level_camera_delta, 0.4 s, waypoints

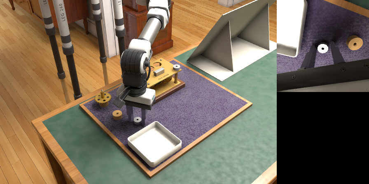R -30 668 689, 0 100 0, -93 0 36, 36. Base. Camera 697, -3 63 78, 100 4 0

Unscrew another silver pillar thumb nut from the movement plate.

R501483500500500500499 B500500500
